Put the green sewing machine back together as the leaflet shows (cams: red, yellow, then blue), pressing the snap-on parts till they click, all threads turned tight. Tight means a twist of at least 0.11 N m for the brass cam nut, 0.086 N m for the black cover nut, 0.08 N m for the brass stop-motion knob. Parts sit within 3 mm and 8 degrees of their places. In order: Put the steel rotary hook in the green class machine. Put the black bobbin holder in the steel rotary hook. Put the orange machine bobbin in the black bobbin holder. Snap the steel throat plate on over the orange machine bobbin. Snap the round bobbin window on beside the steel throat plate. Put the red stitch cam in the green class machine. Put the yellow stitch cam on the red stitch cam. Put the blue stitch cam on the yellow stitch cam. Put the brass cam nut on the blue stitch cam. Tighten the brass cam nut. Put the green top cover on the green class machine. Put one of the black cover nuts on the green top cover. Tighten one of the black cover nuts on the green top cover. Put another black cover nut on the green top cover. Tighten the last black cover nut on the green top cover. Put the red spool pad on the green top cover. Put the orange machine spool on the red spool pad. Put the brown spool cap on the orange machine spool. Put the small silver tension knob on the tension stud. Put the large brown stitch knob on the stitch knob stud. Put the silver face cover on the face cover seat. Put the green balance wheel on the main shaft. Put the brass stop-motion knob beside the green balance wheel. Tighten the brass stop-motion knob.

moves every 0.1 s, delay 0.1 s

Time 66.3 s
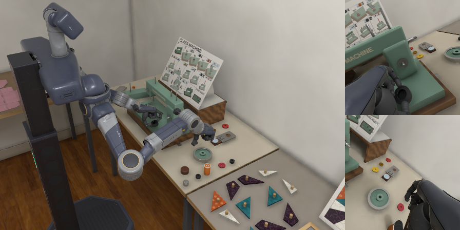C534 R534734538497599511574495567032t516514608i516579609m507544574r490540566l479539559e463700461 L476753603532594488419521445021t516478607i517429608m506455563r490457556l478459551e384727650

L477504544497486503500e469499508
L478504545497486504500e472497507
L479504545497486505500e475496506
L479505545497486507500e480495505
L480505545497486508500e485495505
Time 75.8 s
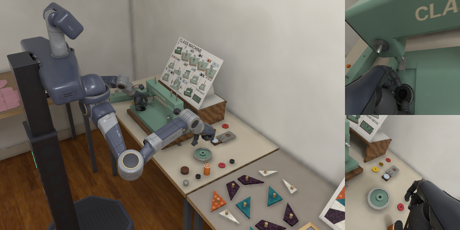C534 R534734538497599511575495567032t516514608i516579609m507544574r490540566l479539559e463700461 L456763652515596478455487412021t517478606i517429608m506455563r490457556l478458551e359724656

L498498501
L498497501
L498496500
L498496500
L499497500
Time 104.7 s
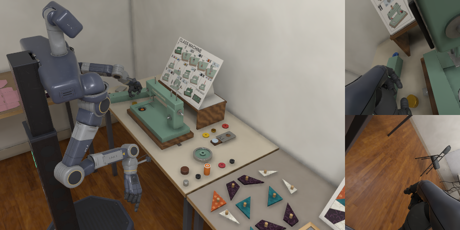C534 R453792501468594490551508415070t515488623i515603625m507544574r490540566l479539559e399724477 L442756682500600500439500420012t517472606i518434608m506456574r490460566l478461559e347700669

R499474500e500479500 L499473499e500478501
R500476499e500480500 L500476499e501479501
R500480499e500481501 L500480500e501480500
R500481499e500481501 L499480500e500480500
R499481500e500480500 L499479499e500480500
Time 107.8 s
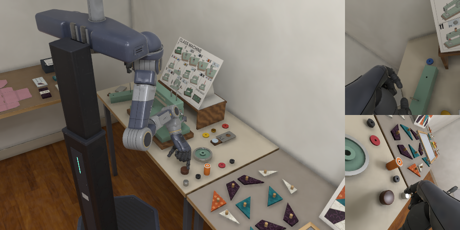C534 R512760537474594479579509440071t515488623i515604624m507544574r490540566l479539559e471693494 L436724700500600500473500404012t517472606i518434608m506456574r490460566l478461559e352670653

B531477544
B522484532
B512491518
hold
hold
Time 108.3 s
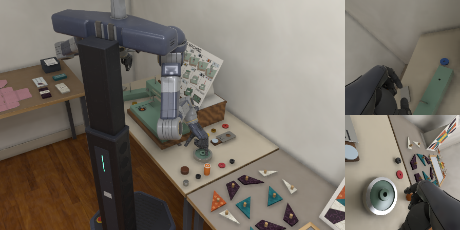C534 R532760557477594476587509452071t515488623i515604624m507544574r490540566l479539559e497693508 L432724707499600500488500401012t517472606i518434608m506456574r490460566l478461559e355670647

hold
hold
hold
hold
hold
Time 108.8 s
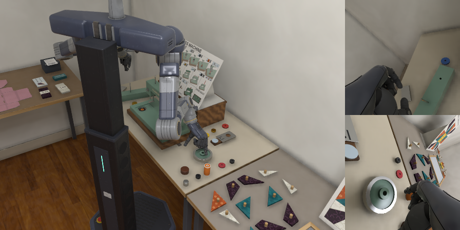C534 R531760556478594476587508452071t515488623i515604624m507544574r490540566l479539559e497693508 L430724706500600500488500401012t517472606i518434608m506456574r490460566l478461559e355670648

hold
hold
hold
hold
hold
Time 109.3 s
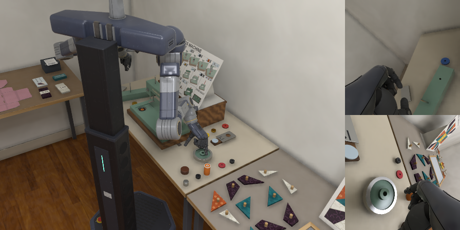C534 R531760556478594476587508452071t515488623i515604624m507544574r490540566l479539559e497693508 L431724706500600500488500401012t517472606i518434608m506456574r490460566l478461559e355670648

hold
hold
hold
hold
hold
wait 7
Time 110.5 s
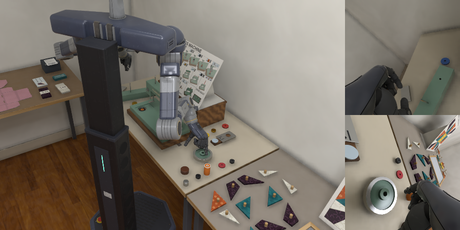C534 R531760556478594476587508452071t515488623i515604624m507544574r490540566l479539559e497693508 L431724706500600500488500401012t517472606i518434608m506456574r490460566l478461559e355670648

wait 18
R502495502500502500500t500510501i500493501
R504488505499504500500i500488501
R507480511498506499500t500509501i500492501
R510476515497508499500t500506500i500500499
R511480514497508500500t500503500i500501499
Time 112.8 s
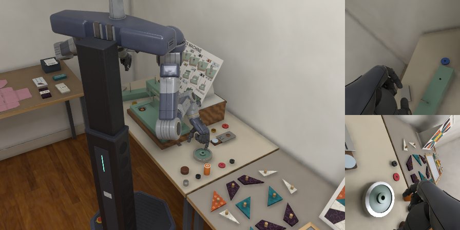C534 R533753560477594475584507446055t515498624i515593626m507544574r490540566l479539559e497696512 L431724706500600500488500401012t517472606i518434608m506456574r490460566l478461559e355670648

R511487512498506500500t500507501i500497501m500500499
R510492510498505499500t500501500i500498500m499500500
R509492509498505499500i500498500e486512530
R510491509499505500500e477512537
R520492512498506499500e486513546
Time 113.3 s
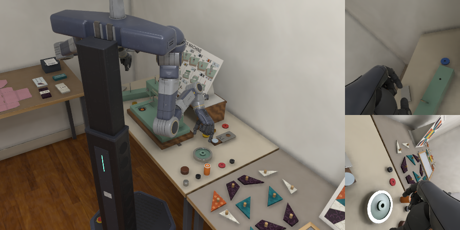C534 R539747567474593475577504436051t516502624i515592626m506543574r490540566l479539559e494705528 L431724706500600500488500401012t517472606i518434608m506456574r490460566l478461559e355670648

R534496516497508499500e504512554
R543503516497510499500
R546510513498510499500
R544515514498508499500
R540518518498507499500 L500499498
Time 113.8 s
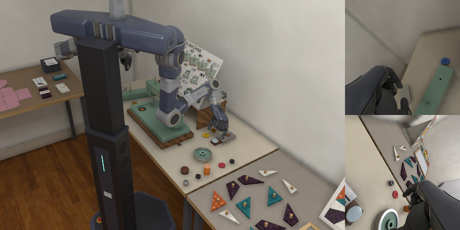C534 R559748575470592475565500424051t516501624i515592626m506544574r490540566l479539559e496710556 L431724707500600500488500401012t517472606i518434608m506456574r490460566l478461559e355670647

R534519526499507499500
R528519535499506500500
R520517538499505500500
R513514536500503499500
R507510527501502499500
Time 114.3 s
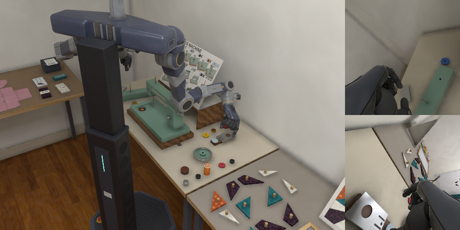C534 R576759595467591475556498417051t516501624i515592626m506544574r490540566l479539559e514702583 L431724707500600500488500401012t517472606i518434608m506456574r490460566l478461559e355670647

R503506517
R501503509
R500501503500500500500
hold
R499500499
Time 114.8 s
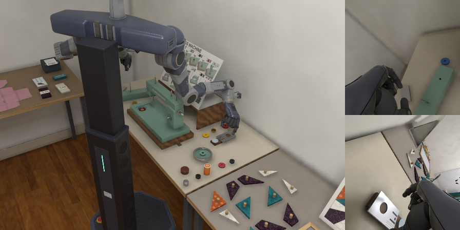C534 R577760600467591476555498417051t516501624i515592626m506544574r490540566l479539559e517699588 L431724706500600500488500401012t517472606i518434608m506456574r490460566l478461559e355670647

hold
hold
R500504499
R500510499
R500516499501501500500
R500519499
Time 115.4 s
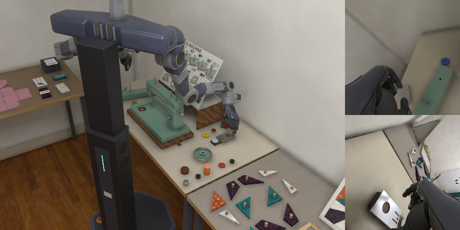C534 R577764600467591476555498416051t516501624i515592626m506544574r490540566l479539559e518699588 L431724706500600500488500401012t517472606i518434608m506456574r490460566l478461559e355670647

R501518499
R501515499
R500510499
R500505499
R500502499
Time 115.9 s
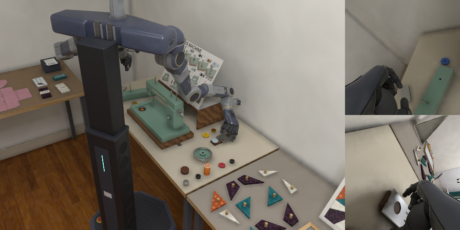C534 R577772600467591477554498416051t516501624i515592626m506544574r490540566l479539559e521697589 L431724707500600500488500401012t517472606i518434608m506456574r490460566l478461559e355670647

hold
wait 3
R499499498
hold
hold
hold
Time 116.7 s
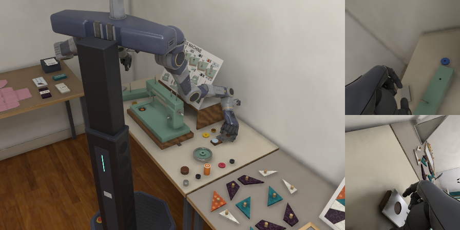C534 R577772600467591477554498416051t516501624i515592626m506544574r490540566l479539559e521697589 L431724706500600500488500401012t517472606i518434608m506456574r490460566l478461559e355670647

R500499500500501500500t500506500i500496499
Rt500511500i500492499
Rt500513500i500489500
R500499499t500512500i500487500
Rt500501500i500497500
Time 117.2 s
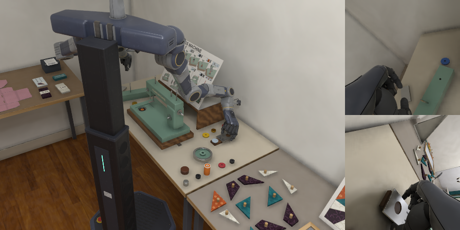C534 R577772600467591477554498416036t516512624i515583625m506544574r490540566l479539559e521697589 L431724707500600500488500401012t517472606i518434608m506456574r490460566l478461559e355670647

Rt500508500i501491500m501500498r500500499l500500499
Rt501519498i502481498m501500497r500500497l500500497
Rt501526496i502475496
Rm500500497r500500497
Rt502528494i502473494m500500497r500500497l501501498
Rm500500497l501501498
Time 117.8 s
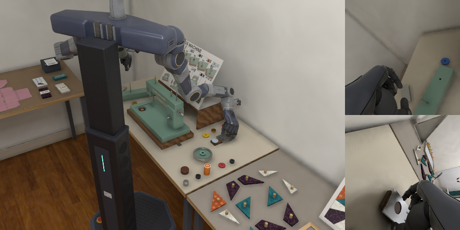C534 R577772600467591477554498416033t515513625i515580625m507544570r490540562l479539556e521697589 L431724707500600500488500401012t517472606i518434608m506456574r490460566l478461559e355670647

Rm500500497r500500497l501501498
Rt502526494m500500497r500501497l500500498
R500496498
R501491496501499499500m500500497r500501497l500500498
R501485489503498498500
R500480481505497498500
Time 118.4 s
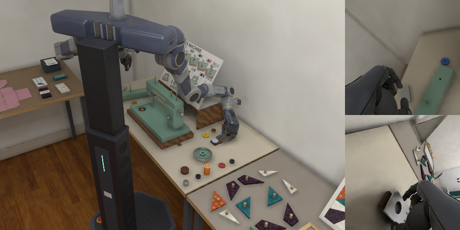C534 R577770600467592477554499416033t516514624i515580625m507544566r490541558l479540553e520698588 L431724707500600500488500401012t517472606i518434608m506456574r490460566l478461559e355670647

R496479473508495497500t501527495m500501498r500501499l500501499
R492479468509493496500
R485480464509491494500
R477482462510490493500r499502499l500501499
R469484462509488493500
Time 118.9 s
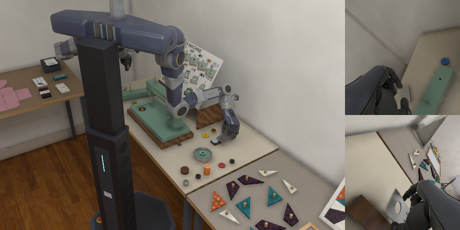C534 R574760586476596488564506423034t516513624i515580625m507545563r490542556l478541551e503708568 L431724706500600500488500401012t517472606i518434608m506456574r490460566l478461559e355670647

R463485465508487493500
R459487470508486493500
R457490475507486492500
R456492481505485492500
R455493486504485493500
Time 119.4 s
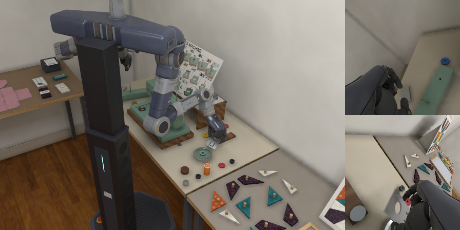C534 R554753569492600499582506443034t516513624i514580625m507545563r490543556l478542551e482702526 L431724706500600500488500401012t517472606i518434608m506456574r490460566l478461559e355670647

R454494491504484494500
R455495495503484494500
R457496499502484493500
R458497503501484493500
R459498506501483494500
